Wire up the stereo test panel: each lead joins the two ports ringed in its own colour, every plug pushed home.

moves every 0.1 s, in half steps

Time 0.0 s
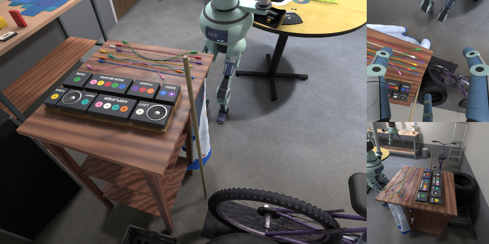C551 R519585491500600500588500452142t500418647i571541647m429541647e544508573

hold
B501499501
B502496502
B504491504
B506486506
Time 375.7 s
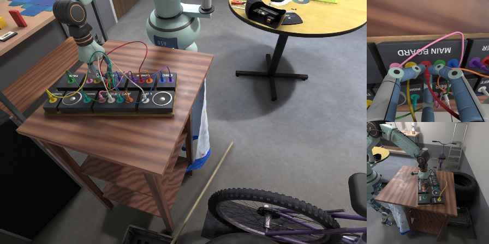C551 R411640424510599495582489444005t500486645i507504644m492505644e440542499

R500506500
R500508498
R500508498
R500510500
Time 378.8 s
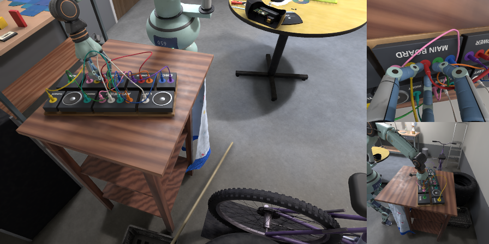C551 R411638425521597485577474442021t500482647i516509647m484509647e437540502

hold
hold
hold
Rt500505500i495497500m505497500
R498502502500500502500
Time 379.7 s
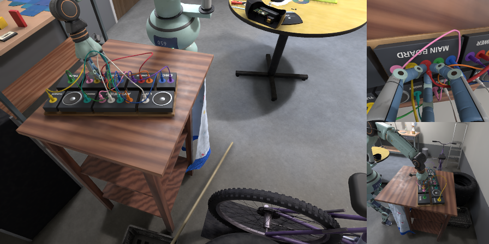C551 R410638425520597485577475442008t500489648i511506648m489506648e438540502

R498504502t500509496i487493493m512493493
R498508500t500516491i479488486m521488486
R500506500t500520488i474485481m526485481
hold
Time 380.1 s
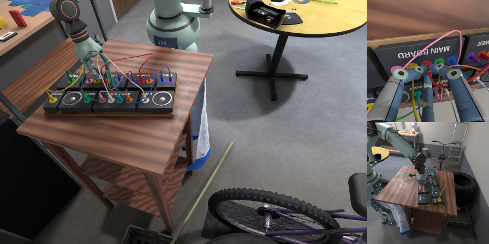C551 R410639425520597484577474442005t500491646i510505647m491506647e437540502

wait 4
R500510500
R500514500
R500520500
R500524500
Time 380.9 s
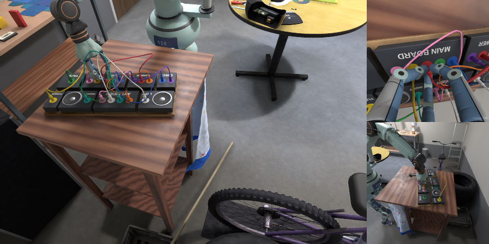C551 R410640425520597484577474442004t500491646i510506647m491506647e437540502

hold
hold
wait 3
R500508500t500515491i477487484m522486484
R500502500t500505496i488493492m511493492
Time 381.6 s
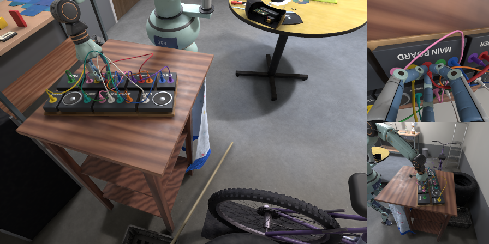C551 R410640425520597484577474442004t500492646i510506647m491506647e437540502

R500502500t500494500i501501498m498500498
R500502500t500491501i506504500m493503500
R500496500t500491501i507504500m493504500
R498488500m494503500
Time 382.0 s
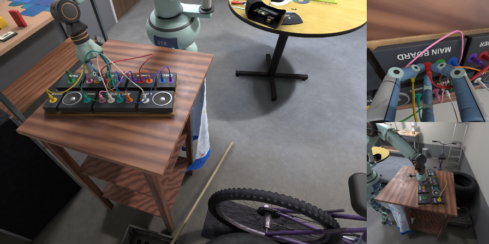C551 R410640425520597485577475442018t500483646i514508646m486508647e437540502

R500478500t500498500i502501500m498501500
R500470500
R500458500t500501500
R498448500
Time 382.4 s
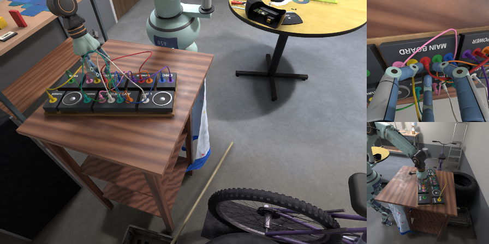C551 R410633425520597485577475442022t500481647i517509646m483509646e438538504

R498440500
R498432500
R496424502
R496416504
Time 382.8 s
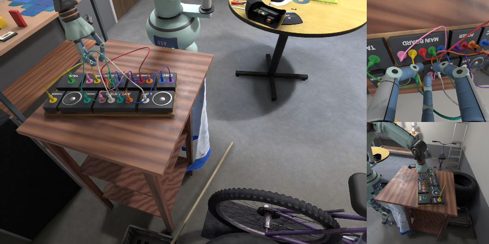C551 R409618425520597484577475442022t500482646i517509647m484509646e440534507

R494410504
R494408504
R494418504
R494430504
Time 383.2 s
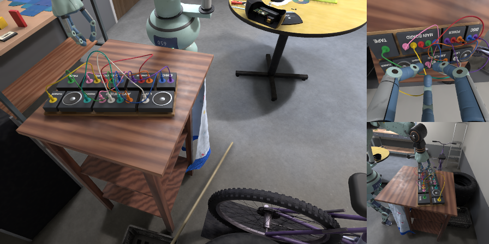C551 R408598426520597484577475442022t500482646i517509647m484509646e440531510

R496460502
hold
hold
hold
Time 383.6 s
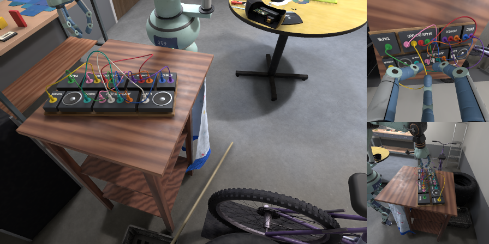C551 R407593426520597485577475442022t500482646i517509647m484509647e440531510

R500500500
B501501501
B502506504
B504512508
B505518511
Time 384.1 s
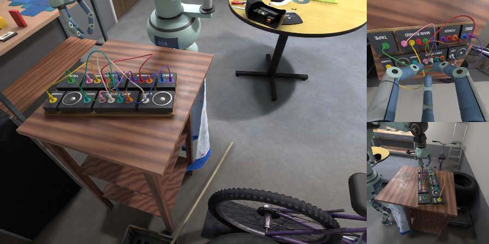C551 R409593425521597485578474442022t500482646i517509647m484509647e443531509

B506524515
B508529518
B509532520
B509533521
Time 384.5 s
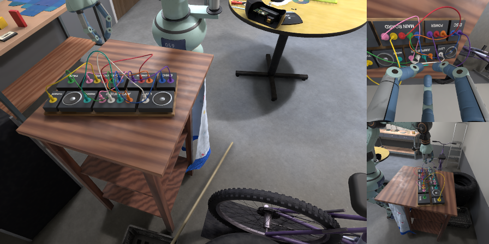C551 R429593415521597486581475447022t500482646i517509647m484509647e456531501

R500500500 B509535522
B509535522
B509533521
B508530519
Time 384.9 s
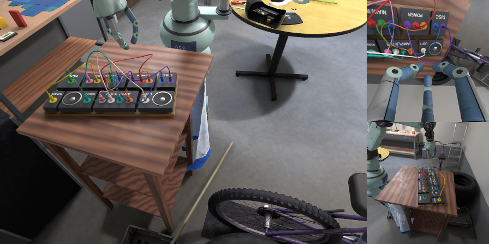C551 R450593406522597487584475452022t500482646i517509647m484509647e474531493

B507526517
B506521513
B504515510
B502509506
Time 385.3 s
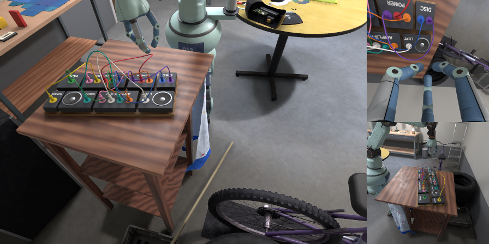C551 R468593400522597488586475456022t500482646i517509647m484509647e485531488

B501503502
B500501500
B500501501
B501503502
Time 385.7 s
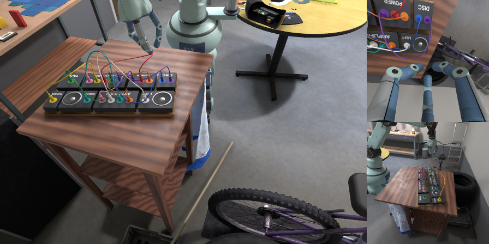C551 R469593399523597488586474456022t500482646i517509647m484509647e486531488

B501504502
B502505503
B502505504
B502506504
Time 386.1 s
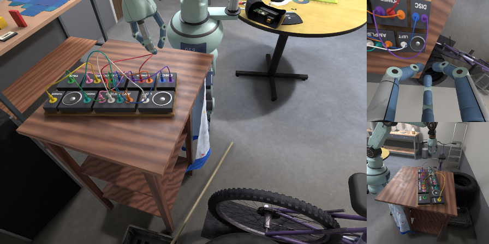C551 R472593398523597489587474457022t500482646i517509647m484509647e489531487

B502507504
B502508505
B502508505
B502509505
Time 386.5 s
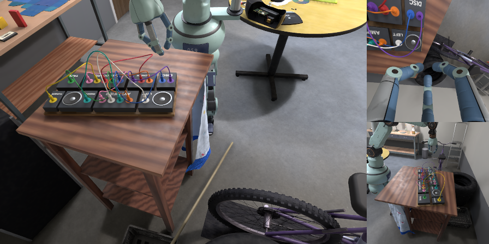C551 R477593396523597489587475458022t500482646i517509647m484509647e493531485

B503509506
B503510506
B503510506
B503510507
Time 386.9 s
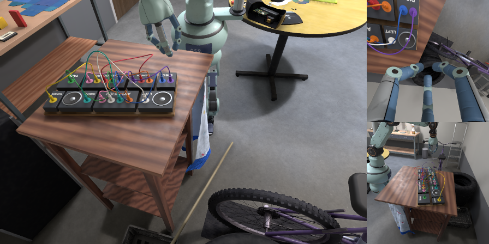C551 R483593395523597489588474460022t500482646i517509647m484509647e498531483

B503510507
B502510506
B502510506
B503510506
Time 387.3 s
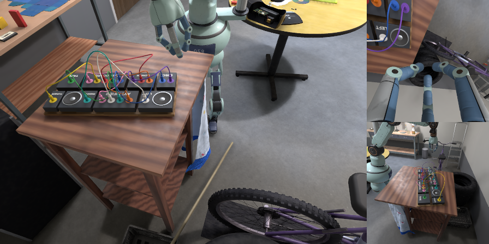C551 R491593393523597490589475461022t500482646i517509647m484509647e503531482

B503509506
B503509506
B502509506
B502508505
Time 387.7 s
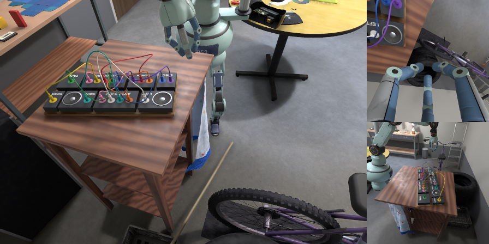C551 R498593391524597490589475463022t500482646i517509647m484509647e508531480

B502507505
B502507504
B502506504
B502505503
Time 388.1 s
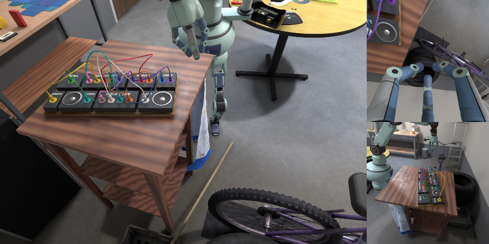C551 R503593389524597491590475465022t500482646i517509647m484509647e512531479

B501504503
B501503502
B501502501
hold
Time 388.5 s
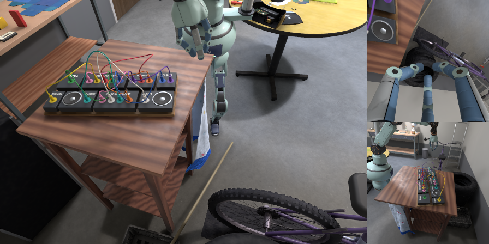C551 R505593389524597491590475465022t500482646i517509647m484509647e514531479

hold
hold
B500501501
hold
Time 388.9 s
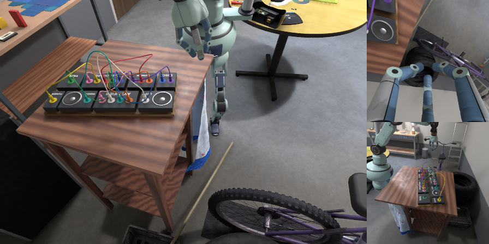C551 R505593389524597491590474465022t500482646i517509647m484509647e514531479

B500502501
B500502501
B501502501
B501502502
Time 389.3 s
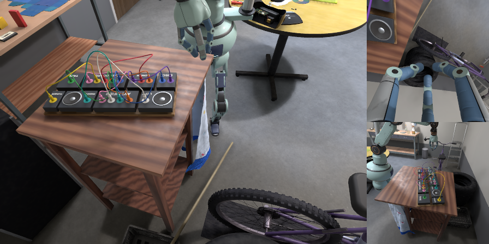C551 R507593389524597491590474466022t500482646i517509647m484509647e515531478

B501503502
B501503502
B501503502
B501503502
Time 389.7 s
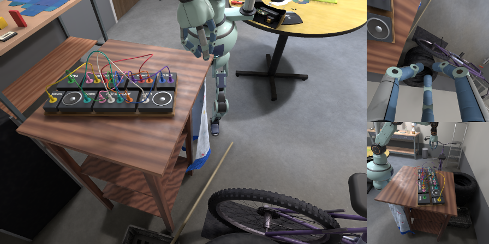C551 R509593388524597491591475466022t500482646i517509647m484509647e516531478

B501504502
B501504502
B501504503
B501505503
